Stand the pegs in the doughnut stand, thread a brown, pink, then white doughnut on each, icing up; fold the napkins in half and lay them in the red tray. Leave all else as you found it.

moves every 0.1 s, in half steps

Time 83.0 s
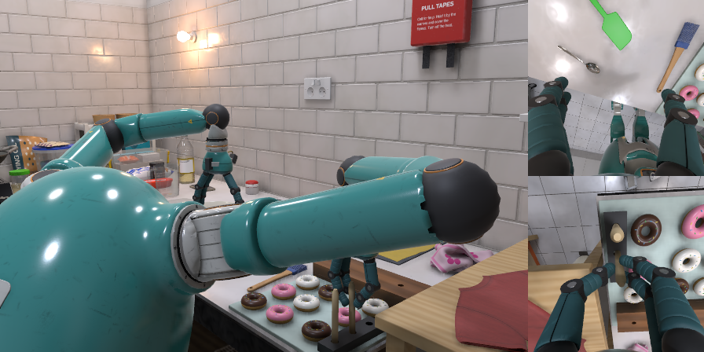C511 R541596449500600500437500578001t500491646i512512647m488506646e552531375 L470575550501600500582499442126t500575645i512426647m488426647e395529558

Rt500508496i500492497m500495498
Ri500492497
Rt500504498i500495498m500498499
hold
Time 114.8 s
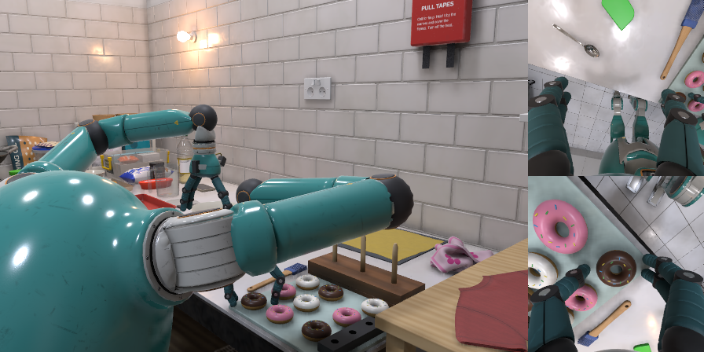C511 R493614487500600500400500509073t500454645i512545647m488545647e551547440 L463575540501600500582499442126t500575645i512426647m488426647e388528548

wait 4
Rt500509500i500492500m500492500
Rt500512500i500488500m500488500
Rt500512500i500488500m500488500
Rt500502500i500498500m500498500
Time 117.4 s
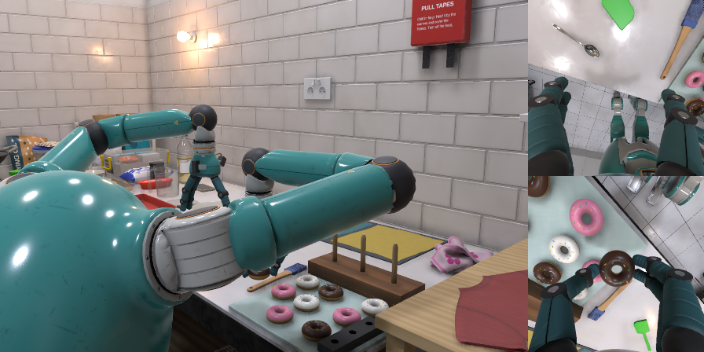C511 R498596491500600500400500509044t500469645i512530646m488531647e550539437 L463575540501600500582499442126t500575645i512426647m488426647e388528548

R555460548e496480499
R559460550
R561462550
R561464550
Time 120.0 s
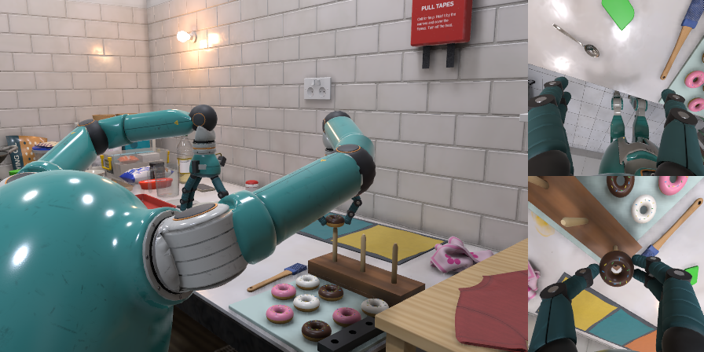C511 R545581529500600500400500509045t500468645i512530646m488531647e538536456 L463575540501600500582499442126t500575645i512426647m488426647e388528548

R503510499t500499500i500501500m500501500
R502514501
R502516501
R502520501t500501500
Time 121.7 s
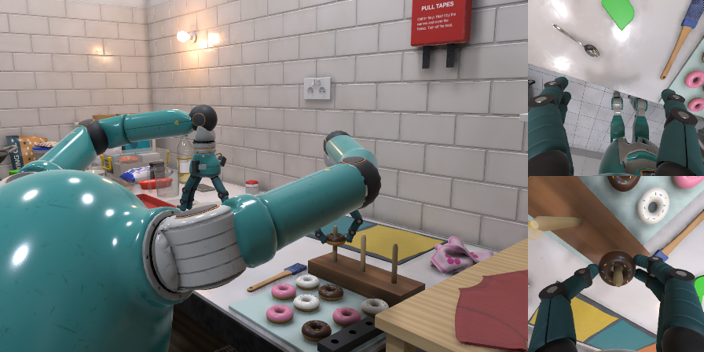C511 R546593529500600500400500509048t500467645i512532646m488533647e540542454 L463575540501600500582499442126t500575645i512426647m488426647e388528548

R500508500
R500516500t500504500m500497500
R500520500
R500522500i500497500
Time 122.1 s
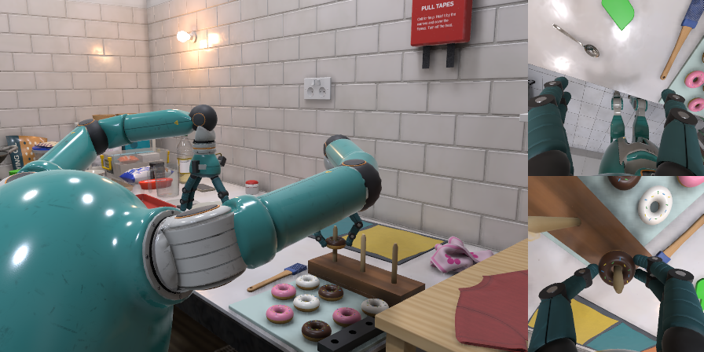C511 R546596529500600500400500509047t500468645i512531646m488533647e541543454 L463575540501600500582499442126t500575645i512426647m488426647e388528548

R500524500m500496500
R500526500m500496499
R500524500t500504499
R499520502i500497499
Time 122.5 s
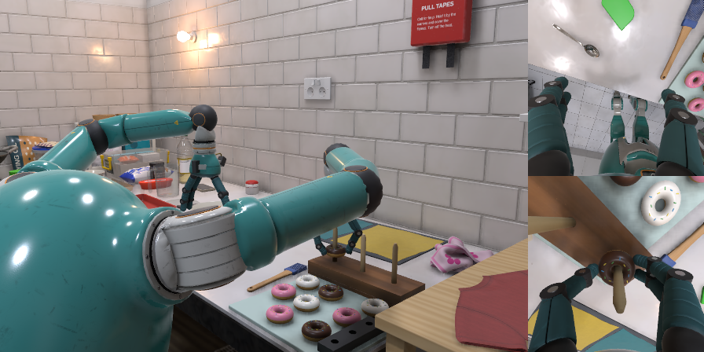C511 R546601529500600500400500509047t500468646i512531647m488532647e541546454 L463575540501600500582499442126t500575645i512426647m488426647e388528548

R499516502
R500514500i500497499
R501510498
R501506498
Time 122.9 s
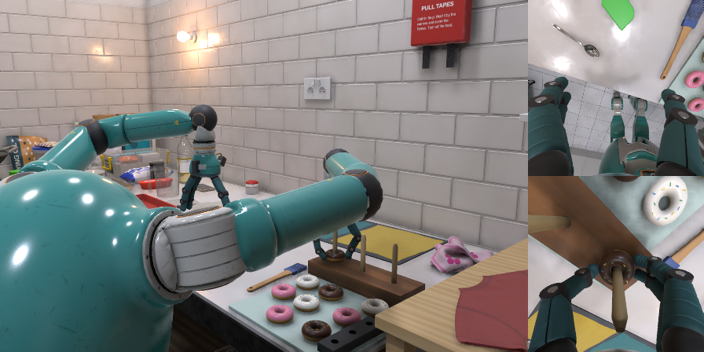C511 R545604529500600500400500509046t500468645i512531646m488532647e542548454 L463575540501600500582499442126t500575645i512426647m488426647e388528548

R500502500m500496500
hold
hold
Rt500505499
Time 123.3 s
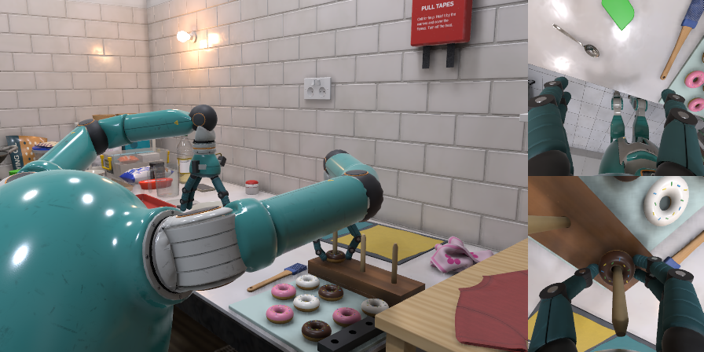C511 R545604529500600500400500509046t500468645i512531646m488532647e542548454 L463575540501600500582499442126t500575645i512426647m488426647e388528548

Rt500495499i500506500m500506499
Rt500489499i500513500m500512499
Rt500487500i500515500m500513499
Ri500509500m500508500
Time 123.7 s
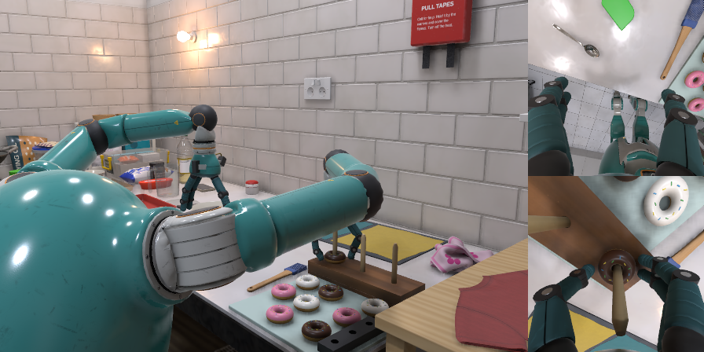C511 R545604529500600500400500509065t500459645i512541646m488541646e542548454 L463575540501600500582499442126t500575645i512426647m488426647e388528548

Ri500503500
Rt500499500
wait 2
R500494500
R500486500
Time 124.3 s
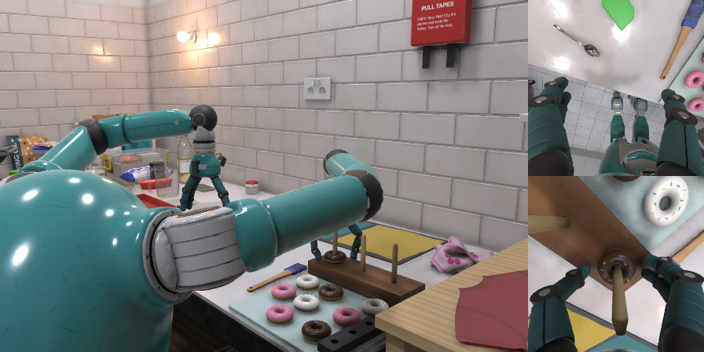C511 R545604529500600500400500509072t500455645i512544646m488544646e542548454 L463575540501600500582499442126t500575645i512426647m488426647e388528548

R500478500
R500472500
R500462500e496474499
R500454500
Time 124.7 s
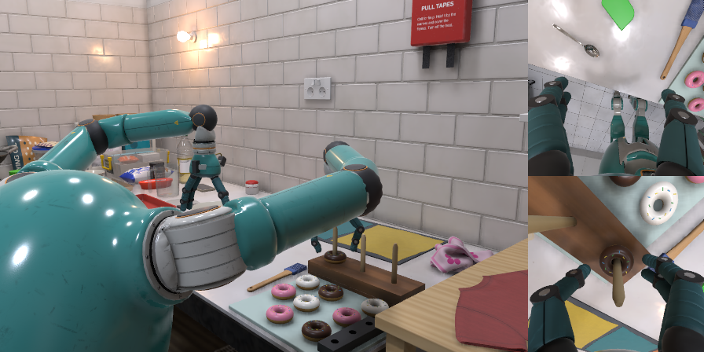C511 R545599529500600500400500509072t500455645i512544646m488544646e541544454 L463575540501600500582499442126t500575645i512426647m488426647e388528548

R500450500
R500448500
R500450500
R500456500
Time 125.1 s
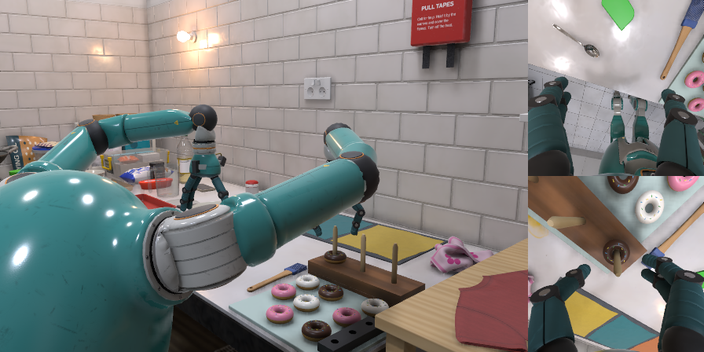C511 R546588529500600500400500509072t500455645i512544646m488544646e540539455 L463575540501600500582499442126t500575645i512426647m488426647e388528548

R500474500
hold
hold
hold
hold
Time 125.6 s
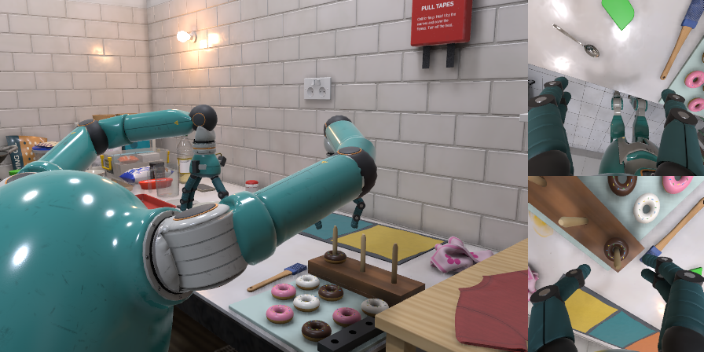C511 R546583529500600500400500509072t500455645i512544646m488544646e539537455 L463575540501600500582499442126t500575645i512426647m488426647e388528548

R499484497t500499500i500501500
R494470494
R480472485
R463486471
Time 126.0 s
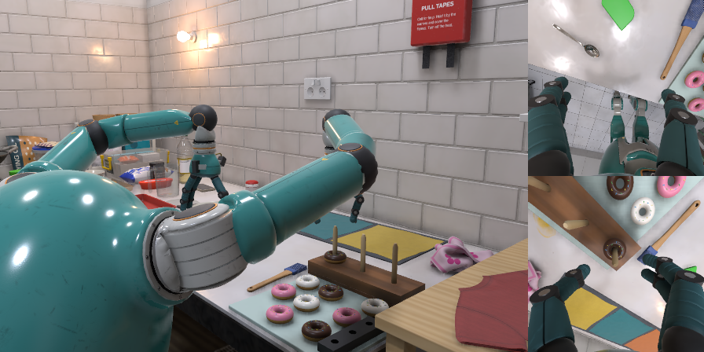C511 R544579527500600500400500509073t500454645i512545646m488544646e539535454 L463575540501600500582499442126t500575645i512426647m488426647e388528548

R453500459e529494459
R446510452e529498457
R441522449e527500456
R441536450e524512466
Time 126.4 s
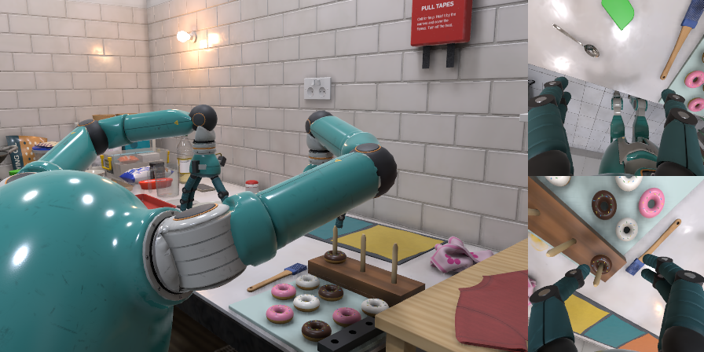C511 R532581518500600501400500509073t500454645i512545646m488544646e546535445 L463575540501600500582499442126t500575645i512426647m488426647e388528548

R443544451e521514469
R444546454
R443546451
R445546452
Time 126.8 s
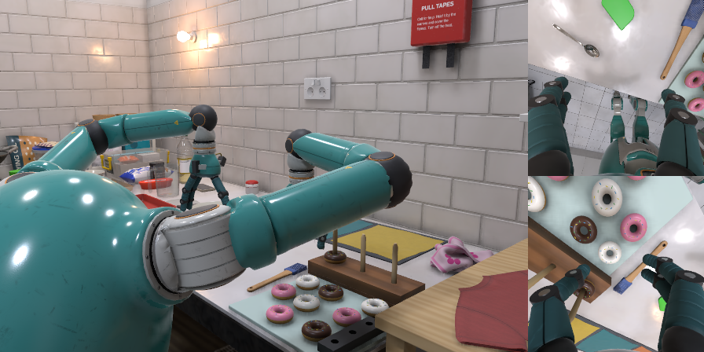C511 R521590509500600501400500509073t500454645i512545646m488544646e550538439 L463575540501600500582499442126t500575645i512426647m488426647e388528548

R451548458
R458550467
R472552478
R484552486
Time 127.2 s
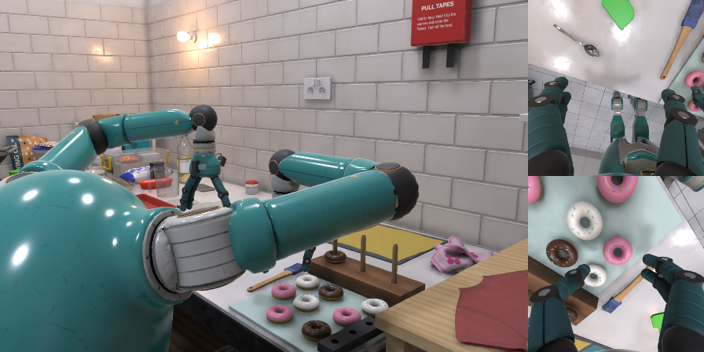C511 R511601500500600501400500509073t500454645i512545646m488544646e551543436 L463575540501600500582499442126t500575645i512426647m488426647e388528548

R494550494e502516501
R498544499
R499534502
R500528500
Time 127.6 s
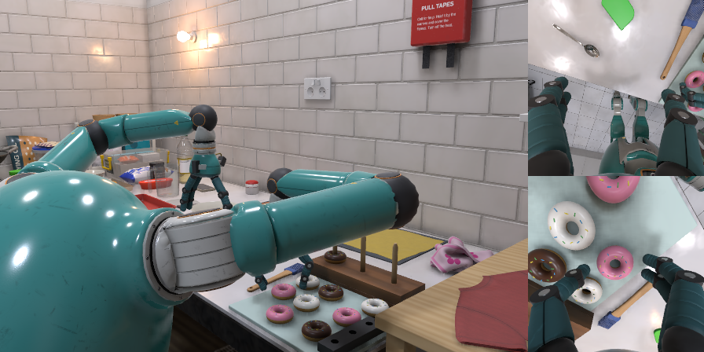C511 R510611499500600500400500509073t500454645i512545646m488544646e552546437 L463575540501600500582499442126t500575645i512426647m488426647e388528548

R502520501
R500512500
R500504500
hold
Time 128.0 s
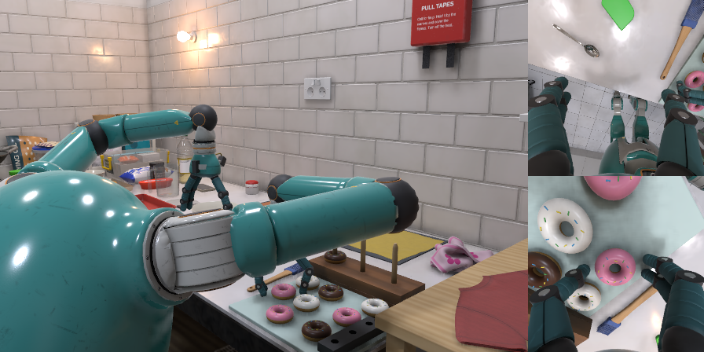C511 R510614499500600500400500509073t500454645i512545646m488544646e552548437 L463575540501600500582499442126t500575645i512426647m488426647e388528548

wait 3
Rt500509500i500491500m500491500
Rt500513500i500487500m500488500
Rm500489500
Rt500503500i500497500m500497500
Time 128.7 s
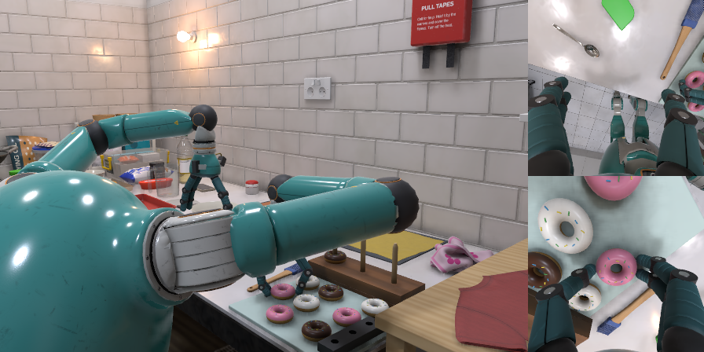C511 R510614499500600500400500509053t500465645i512535646m488535646e552548437 L463575540501600500582499442126t500575645i512426647m488426647e388528548

Rt500502500i500498500m500498500
Rt500504500i500498500m500497500
Rt500504500
Ri500497500
Rm500497500
Ri500497500
Rt500503500
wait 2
R500496500
R500490500t500504499i500497499m500497499
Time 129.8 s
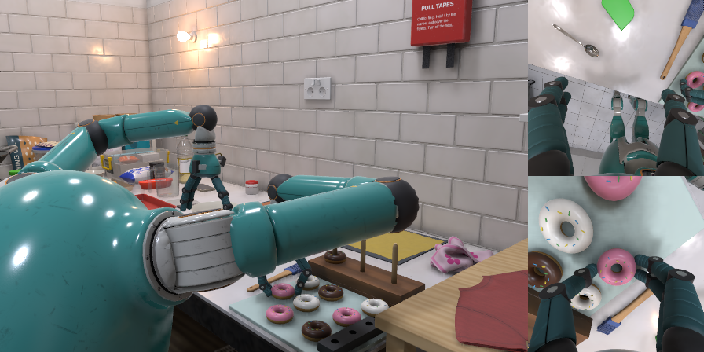C511 R510613499500600501400500509049t500466646i512533647m488533647e552548437 L463575540501600500582499442126t500575645i512426647m488426647e388528548

R500480500
R500472500
R500464500
R502456501
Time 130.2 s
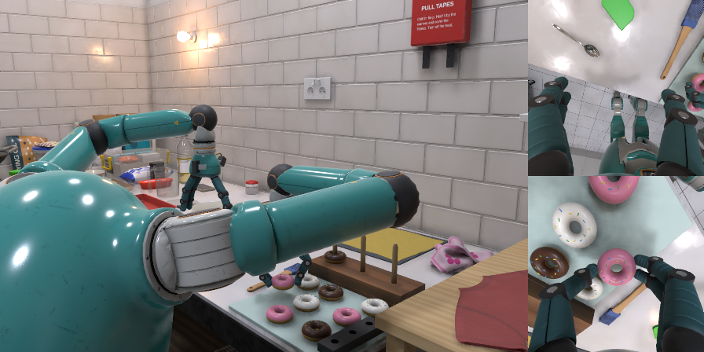C511 R510607499500600501400500509048t500467645i512532646m488532646e552545437 L463575540501600500582499442126t500575645i512426647m488426647e388528548

R507450504
R513446511
R526444523
R539446534
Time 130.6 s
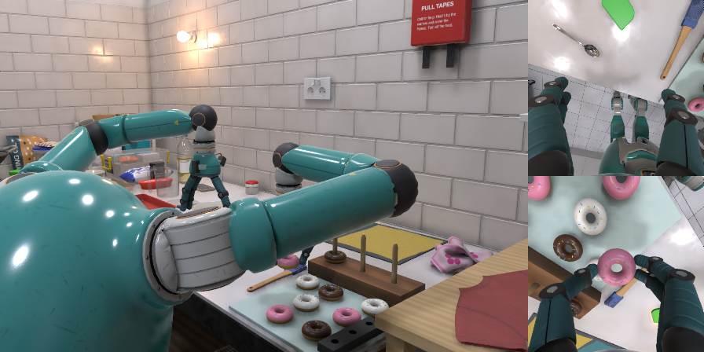C511 R514595503500600500400500509048t500467645i512532646m488532646e551541437 L463575540501600500582499442126t500575645i512426647m488426647e388528548

R549448544e489476513
R552446545e485472520
R554444546
R554450546
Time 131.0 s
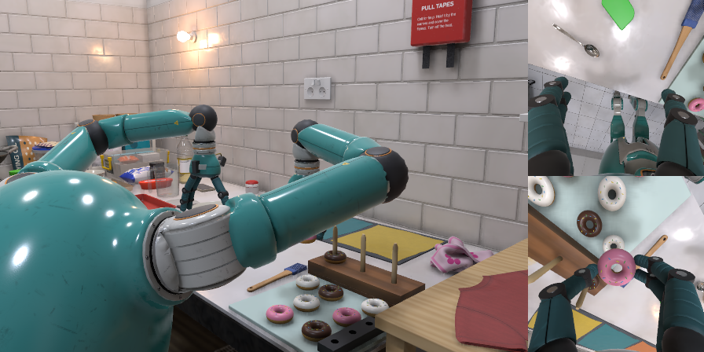C511 R526583512499600500400499509048t500467645i512532646m488532646e548536441 L463575540501600500582500442126t500575645i512426647m488426647e388528548

R554460548
R554472548
R551488543
R546498539
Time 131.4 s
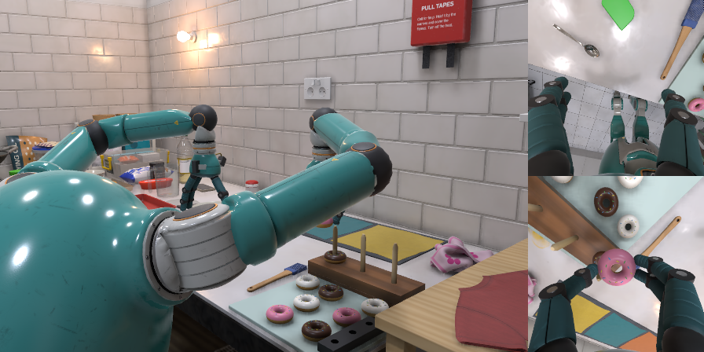C511 R537578522499600500400499509048t500467645i512532646m488532646e544535448 L463575540501600500582500442126t500575645i512426647m488426647e388528548

R541506535
R534508530
R528508524
R523506520
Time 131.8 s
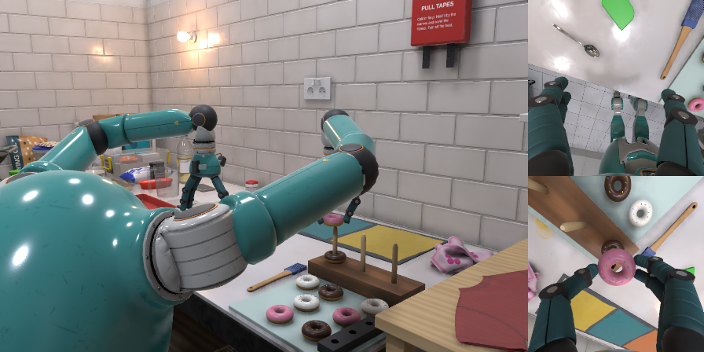C511 R543580527499600500400499509048t500467645i512532646m488532646e539536454 L463575540501600500582500442126t500575645i512426647m488426647e388528548

R514504513
R508502507
R505500504
hold
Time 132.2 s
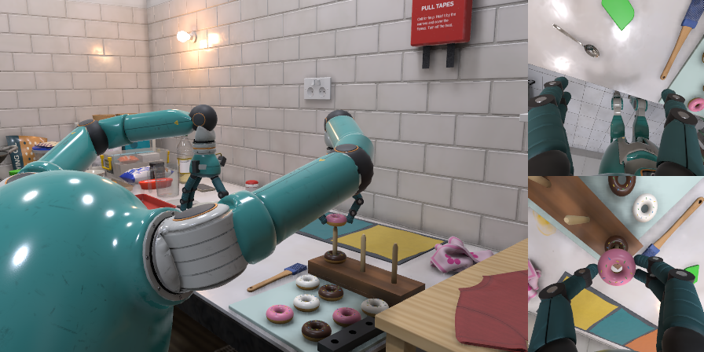C511 R546580529499600500400500509048t500467645i512532646m488532646e537536457 L463575540501600500582499442126t500575645i512426647m488426647e388528548

hold
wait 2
R500502500
R498506499
R499510497
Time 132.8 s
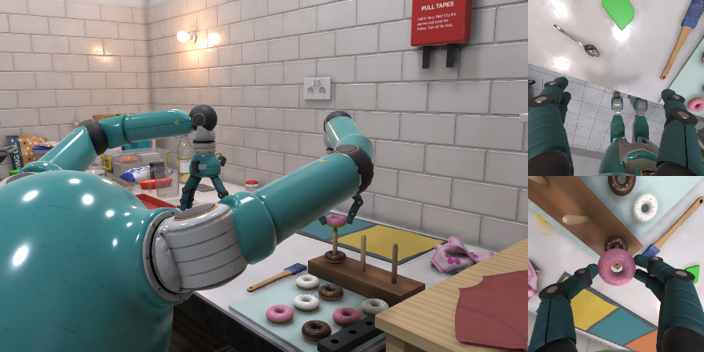C511 R545581529500600500400500509048t500467645i512532646m488532646e538536456 L463575540501600500582499442126t500575645i512426647m488426647e388528548

R499512497
R500514500
R500516500e503502499
R500520500e503500497
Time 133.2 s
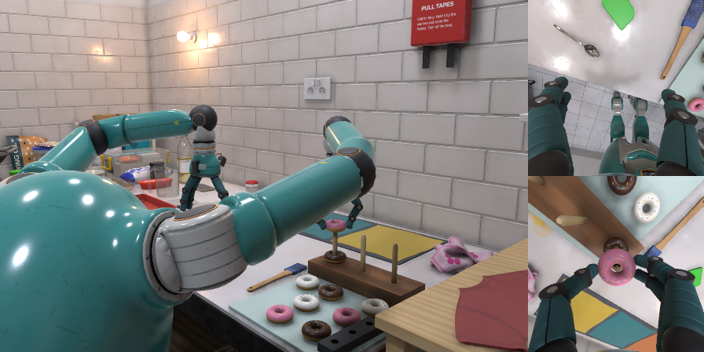C511 R545584529500600500400500509048t500467645i512532646m488532646e538538456 L463575540501600500582499442126t500575645i512426647m488426647e388528548

R500522500e505508497
R500524500e504512499
R500528500
R500528500
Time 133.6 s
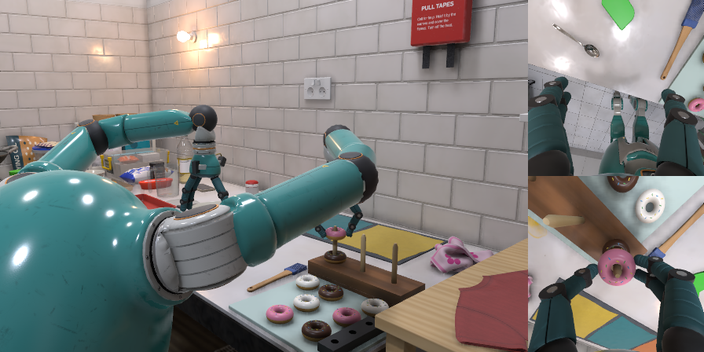C511 R545590529500600500400500509048t500467645i512532646m488532646e539540455 L463575540501600500582499442126t500575645i512426647m488426647e388528548

R500526500
R500526500
R500524500
R500520500
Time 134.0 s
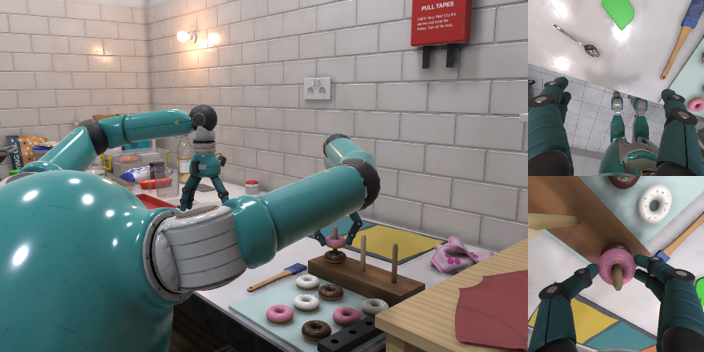C511 R545595529500600500400500509048t500467645i512532646m488532646e540543455 L463575540501600500582499442126t500575645i512426647m488426647e388528548

R500518500
R500514500
R500512500
R500510500
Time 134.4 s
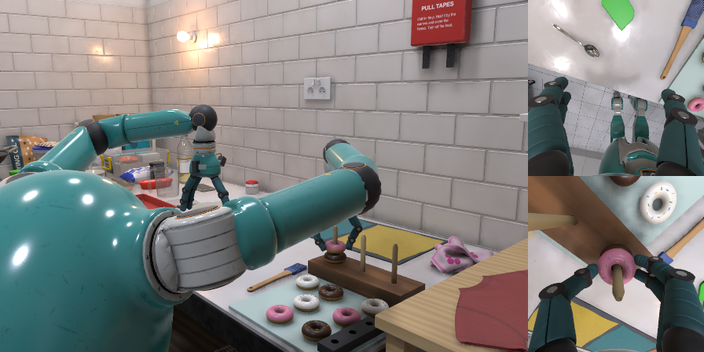C511 R545598529500600500400500509048t500467645i512532646m488532646e541544455 L463575540501600500582499442126t500575645i512426647m488426647e388528548

R500508500
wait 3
Rt500502500i500499500m500499500
Rt500499500i500499500m500499500
Rt500498500i500502500m500502500
Rt500497500i500503500m500503500
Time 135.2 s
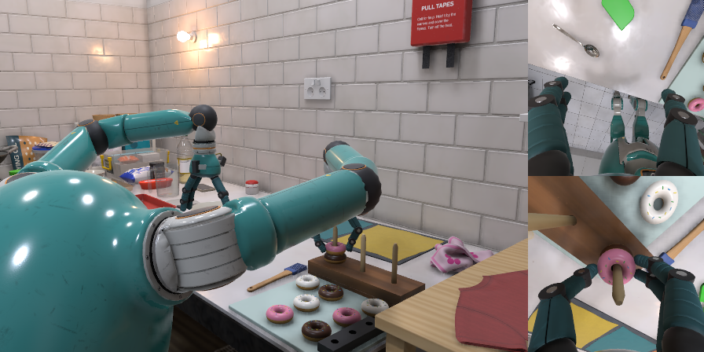C511 R545599529500600500400500509049t500466645i512532646m488533646e541545455 L463575540501600500582499442126t500575645i512426647m488426647e388528548

Rt500496500i500505500m500505500
Rt500492500i500508500m500508500
Rt500491500i500509500m500509500
hold
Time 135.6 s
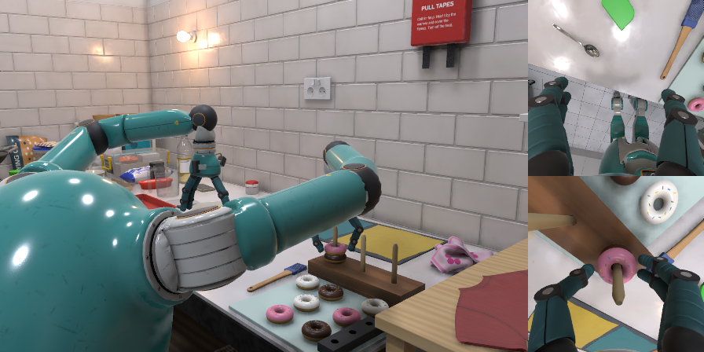C511 R545599529500600500400500509064t500459645i512540646m488540646e541545455 L463575540501600500582499442126t500575645i512426647m488426647e388528548

hold
hold
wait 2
R500494500
R500486500
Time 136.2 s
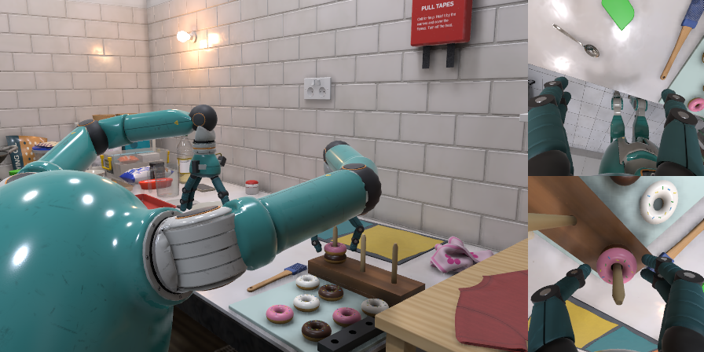C511 R545599529500600500400500509071t500455645i512543646m488543646e541545455 L463575540501600500582499442126t500575645i512426647m488426647e388528548

R500476500
R500470500
R500460500
R498454499
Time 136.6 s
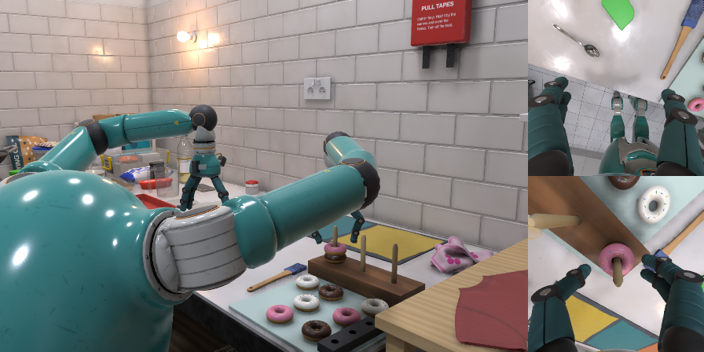C511 R545592529500600500400500509071t500455645i512543646m488543646e540542455 L463575540501600500582499442126t500575645i512426647m488426647e388528548

R500454500
R500456500
R500474500
R500490500
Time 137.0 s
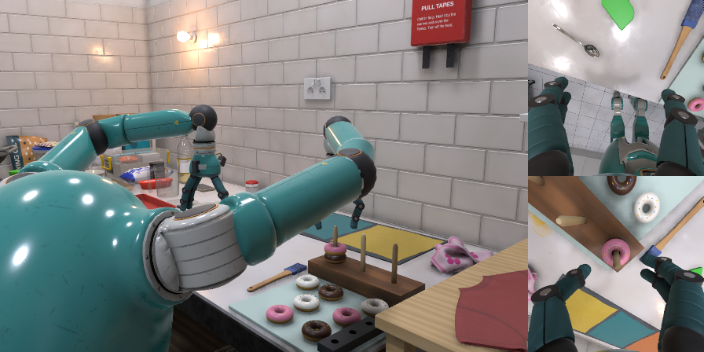C511 R545584529500600500400500509071t500455645i512543646m488543646e539538456 L463575540501600500582499442126t500575645i512426647m488426647e388528548

hold
hold
R500484500t500499500i500502500m500502500e496486501
R497470497e496480501
